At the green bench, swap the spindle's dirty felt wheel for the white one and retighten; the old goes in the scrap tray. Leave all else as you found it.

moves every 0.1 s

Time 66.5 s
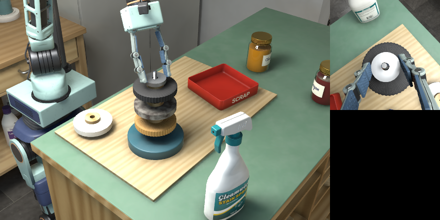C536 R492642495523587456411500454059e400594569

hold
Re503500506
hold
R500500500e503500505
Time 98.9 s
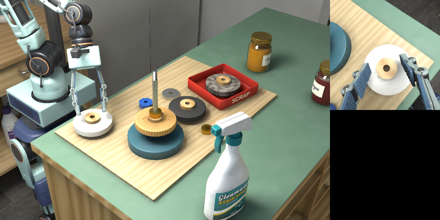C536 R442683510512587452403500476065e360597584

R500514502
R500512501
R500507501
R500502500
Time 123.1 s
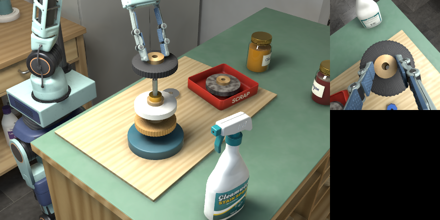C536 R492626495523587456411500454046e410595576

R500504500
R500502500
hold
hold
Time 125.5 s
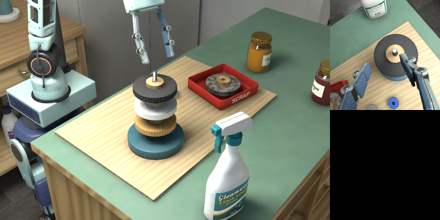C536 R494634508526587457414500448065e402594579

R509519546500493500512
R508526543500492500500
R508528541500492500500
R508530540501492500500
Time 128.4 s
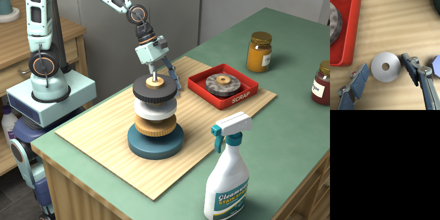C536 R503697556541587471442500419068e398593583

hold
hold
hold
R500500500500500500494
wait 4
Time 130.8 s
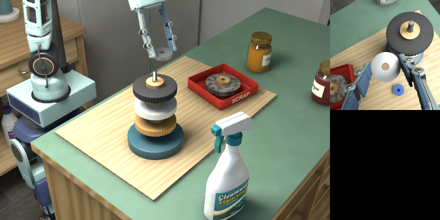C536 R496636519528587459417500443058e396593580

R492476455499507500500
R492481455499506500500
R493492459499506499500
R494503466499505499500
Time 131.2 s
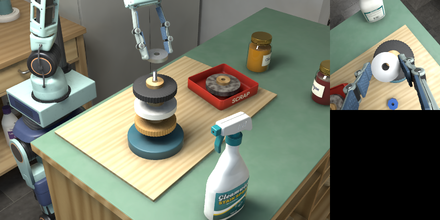C536 R493628500524587457412500452058e407595578

R496509480
R498512493499501500500
R500507500
hold
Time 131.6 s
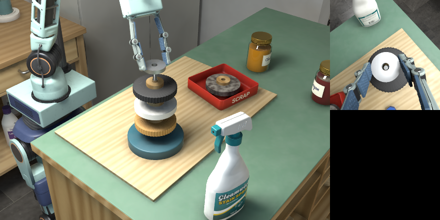C536 R492632494523586455411500454058e408595577

R500500500
hold
R500501500
R500503501
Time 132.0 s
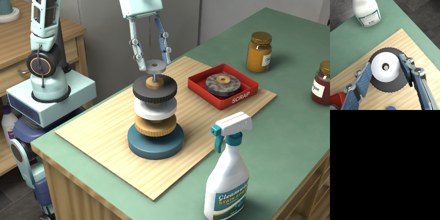C536 R492633494523586455411500454058e408595577

R500504501
R500505500
R500505500
R500505500
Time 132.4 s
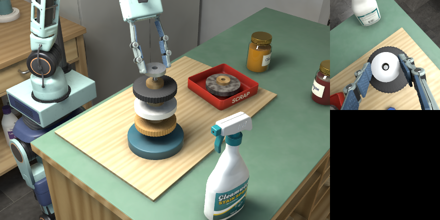C536 R492635495523586455411500454058e407595577

R500505500
hold
hold
hold
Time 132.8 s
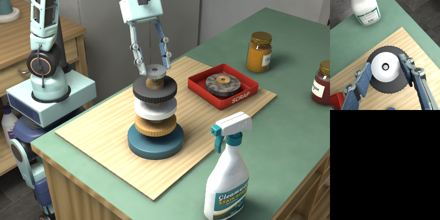C536 R492636495523586455411500454058e407595577

R499505500
R500510500
R500511501
R500510501
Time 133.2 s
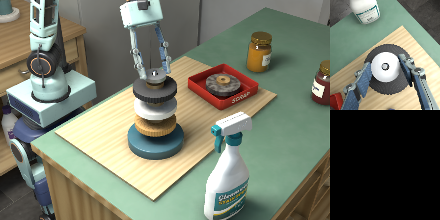C536 R492640495523586455411500454058e406594578

R500510500
R500508499500500500519
R500505500
hold
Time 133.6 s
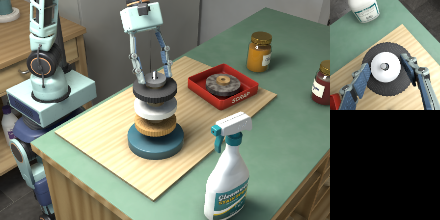C536 R492643495523586455411500454073e405594578

hold
R500500500
hold
hold
R500492500
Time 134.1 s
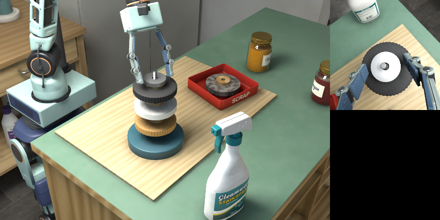C536 R492643495523586455411500454077e405594578

R499485502501500500500
R497484513502499501500
R495486526503498502500
R492497538505497504500
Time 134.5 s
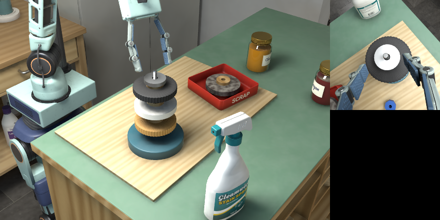C536 R490636503522588459412500452077e403594578

R491510546507495505488
R491521545507495505500
R491528542507495505500
R492534540509495506500
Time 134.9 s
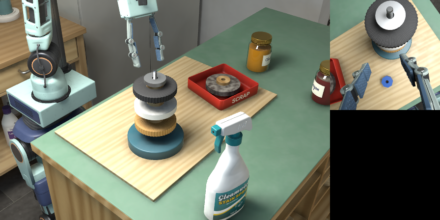C536 R486646522518594470416499445065e395593580

R493539536509494506500
R495542529509494506500
R495544524509494505500
R497548519508495505500
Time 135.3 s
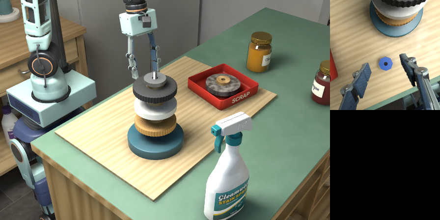C536 R483665534512598483421499438065e393593580

R497548514507495505500
R498546510507495504500
R499539505505497503500
R499529503504498502500
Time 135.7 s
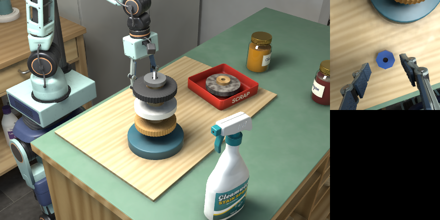C536 R483683538507599492425500434065e400593580

R500518502502498501500
R499509500
R500502500500500500500
R500500500
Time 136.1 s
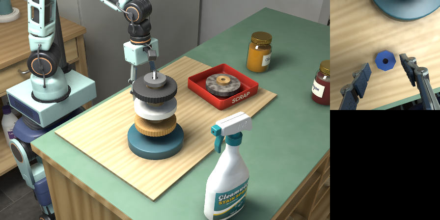C536 R482688538506600494426500433065e402594580

R500500500
R500501500
R500505500
R500510500
R500514500
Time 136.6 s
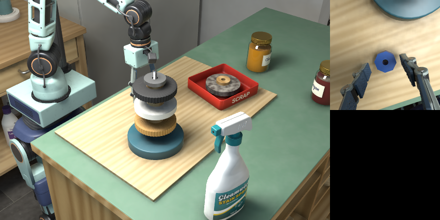C536 R482691538506600493426500433065e403594580

R500515499
R500513500
R500510500
hold
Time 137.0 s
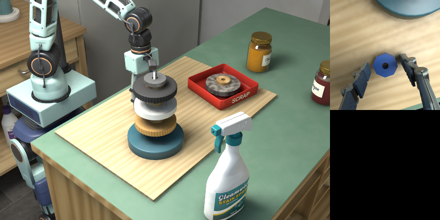C536 R482696538506600494426500433065e405594580

R500502500
hold
R500500500500500500476
hold
hold
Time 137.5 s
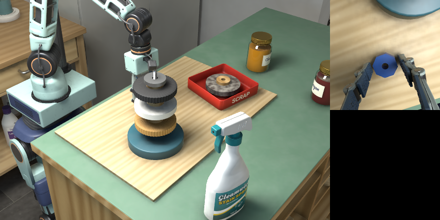C536 R482696538506600493426500433053e405594580

hold
hold
hold
R500500500500500500493
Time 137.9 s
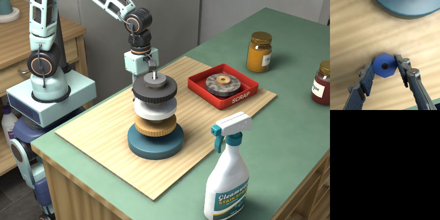C536 R482696538506600493426500433046e405594580

R500500500500500500504
hold
hold
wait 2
R500492500
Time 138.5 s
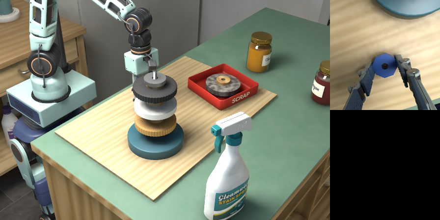C536 R482696538506600494426500433046e405594580

R500483500
R500472499500501500500
R501463497500502500500
R501456494500503500500
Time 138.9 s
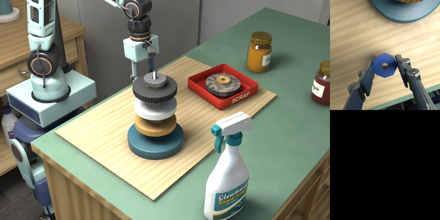C536 R483682537506600493425500434046e401593580

R501451491500503500500
R502450488499503500500
R503451485499503500500
R504453481499503500500
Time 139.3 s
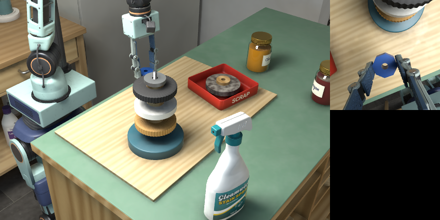C536 R484660532507599492422500438046e401593579

R505453476500503500500e522503499
R506456473500504500500e528505498
R507459471499504500500e531508493
R507462466498503500500e536512486
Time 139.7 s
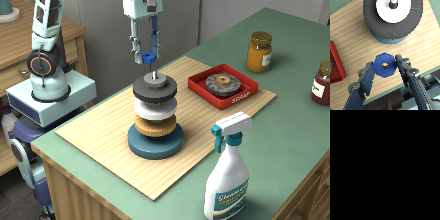C536 R486641520506599491418500442046e412596577

R508464463499503499500
R509471462499503499500
R509477460499503500500
R508488461498502499500
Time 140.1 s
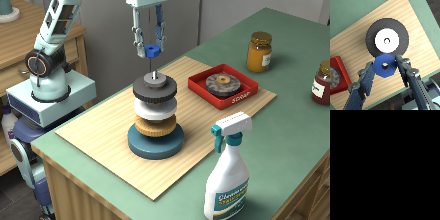C536 R490628503507599489416500446046e429605564

R508501463498502497500
R505508474499501498500
R502513488501501501500
R502511497
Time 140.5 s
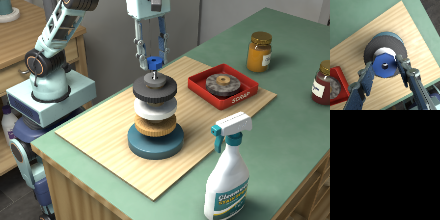C536 R491632494507599489415501447046e434611554

R501504500500500501500
hold
hold
hold
hold
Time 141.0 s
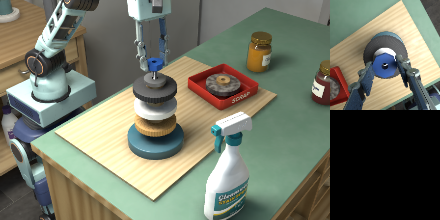C536 R492633494507599489415500447046e435611554

Re496498498
hold
Re494498496
Re492498494
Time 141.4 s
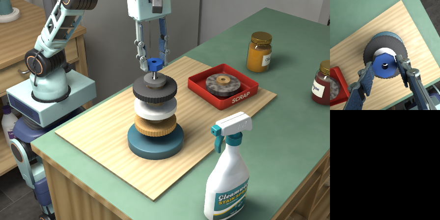C536 R491633494507599489415500447046e433610553

R500500500
Re495499495
hold
Re494500494
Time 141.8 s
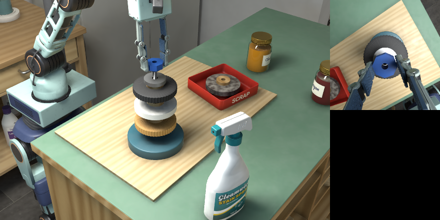C536 R492633494507599489415500447046e431610551

hold
hold
hold
hold
hold
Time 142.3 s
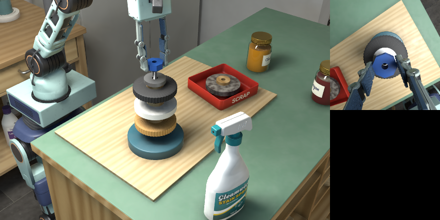C536 R491633494507599489415500447046e430610550

hold
R501502500501500501500
R501504500
R501506500501500501500
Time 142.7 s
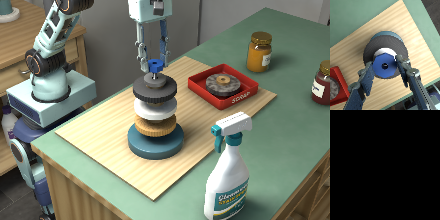C536 R492634494506599490415500447046e430610549

R500505500502497501500
R500505500502491501500
R501506499502489501500
R500505500501493500500
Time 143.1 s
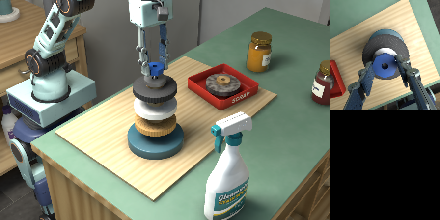C536 R492636494505600493421500439046e431611548

R500505500
R499505500
R500506500
R500505500
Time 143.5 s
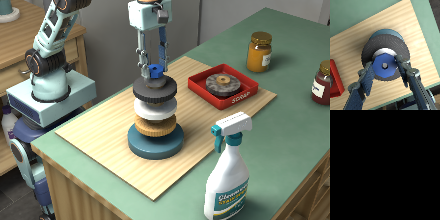C536 R492638494506600493422501437046e429609549

R500506500
R500500499
hold
hold
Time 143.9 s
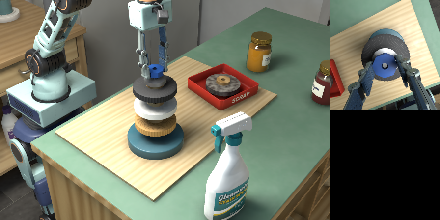C536 R492638494506600494422501437046e429610549

hold
hold
R500500500
R500500500500506500500
R500501500500516499500
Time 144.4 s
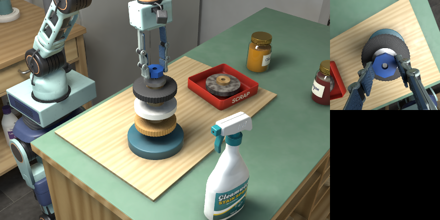C536 R492638494506600494420501440046e429610549

R500501500501530498500
R500501499503542497500
R500501499504549495500
R500501499503551495500
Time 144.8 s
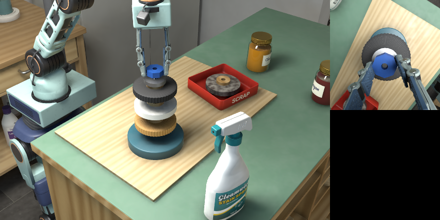C536 R492638494504600493400504504046e430610550

R500501499503553495500
R500500499503552494500
R499500499502552494500
R499500499502553494500
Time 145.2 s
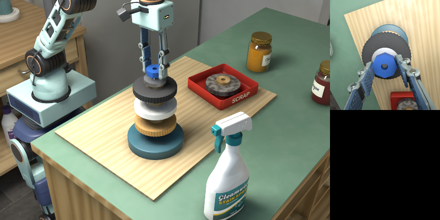C536 R492638494504600494433507574046e432611550

R499500499502553494500
R499500499501553495500
R499500499501552496500
R499500500501552496500
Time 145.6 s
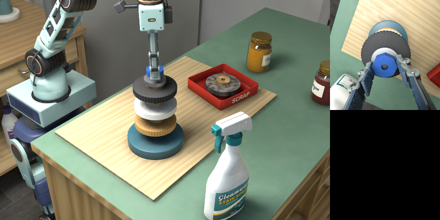C536 R492638494505600494506506600046e432611551

R498500500502553496500
R498500500503553496500
R499500500503552496500
R499500500503552496500
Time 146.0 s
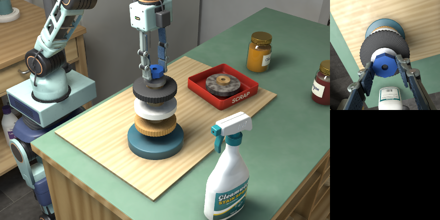C536 R492639494505600492576502565046e433610553

R499500500504552495500e505501504
R499500500504553495500
R499499501503552495500
R499499500503551494500
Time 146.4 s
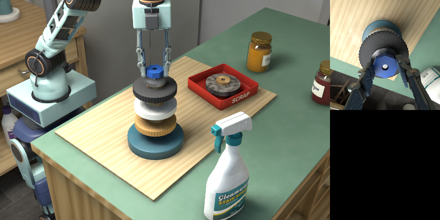C536 R492639494503600493600496491046e436611555

R499499500503552494500
R499498500503552494500
R499498500502552494500
R499498500501552494500
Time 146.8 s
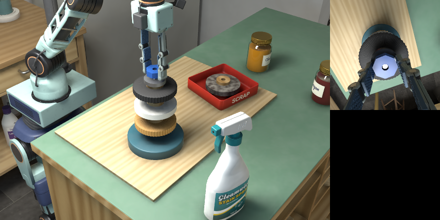C536 R492639494503600495563494423046e437612554

R499498500501552494500
R499498500501552495500
R499498500501552495500
R500498500501552496500
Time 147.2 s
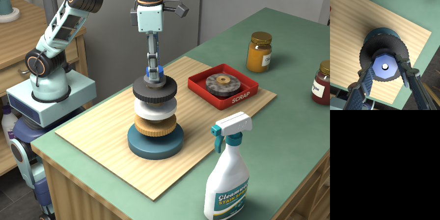C536 R492639494505600494489495401046e437612556

R500498500502552496500
R500498500502552496500
R499498500501540497500
R499498500501519498500
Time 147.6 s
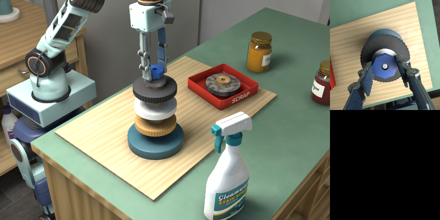C536 R492639494505600493431498428046e439612557

R499499500501505499500
hold
hold
R499497500500500499514
R499496500500496500500
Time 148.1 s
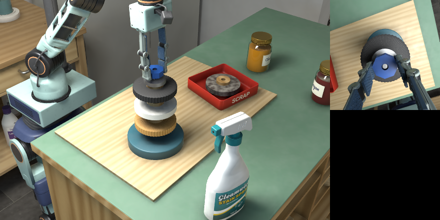C536 R492639494505600493430499429047e439612557

R499496500499477501500
R499497499498457503500
R500500500498448504500
R501501500498447504500
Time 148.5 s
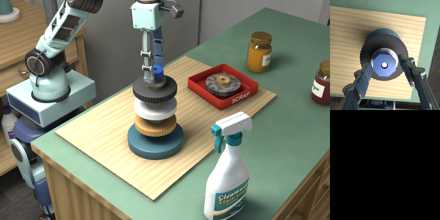C536 R492638494505600493477495403060e438612555

R500500500497446503500
R500500500497447503500e498498502
R500500501497446504500
R501501500497446504500
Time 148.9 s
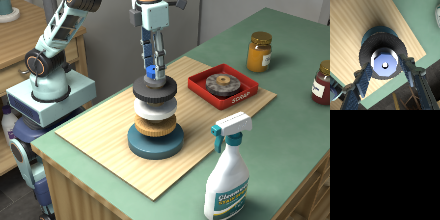C536 R492638494506600493546491412060e436612555

R500500500497446504500
R499500500497447504500
R500500500498447504500
R500500500498447504500
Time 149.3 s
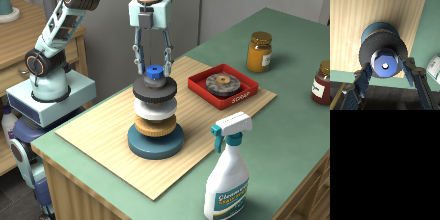C536 R492638494505600493599494484060e435611554

R500500499497446504500
R500500501497446504500
R500500500498447503500
R500500500498446504500
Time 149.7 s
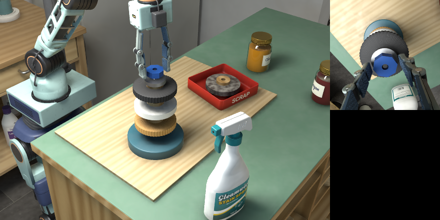C536 R492638494505600493585499553060e433610553

R500500500497446504500
R500500500497446504500
R500500500497446504500
R500500499497447504500
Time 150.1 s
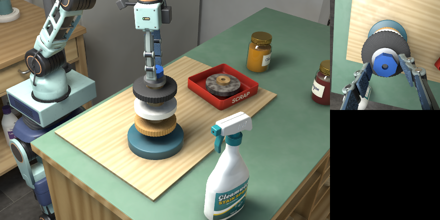C536 R492638494505600493509506599060e432610552

R500500500497446504500e499500500
R500500500498446504500
R500500501498446504500
R500501499497447503500
